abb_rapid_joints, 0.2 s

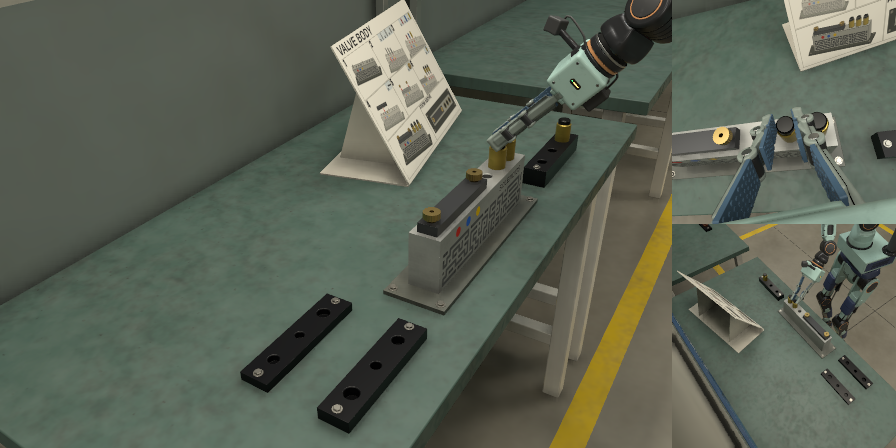R joints 22 35 47 138 31 -34 134, 508 178 997, 64 24 -73, 35 -94 0, 23. Torso joints 442. Base. Camera -36 1015 1410, 66 -56 -51, -67 -74 -5
MoveAbsJ [22.0,35.3,46.9,138.1,31.4,-34.0,134.4], vmax, fine, tool0;
g_MoveTo 22.7;
Set_torso [442.2];
Set_base [0.0,0.0,0.0];

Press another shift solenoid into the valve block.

MoveAbsJ [22.1,35.1,46.9,138.1,31.5,-33.8,134.4], vmax, fine, tool0;
g_MoveTo 32.9;
Set_base [0.1,0.1,0.0];
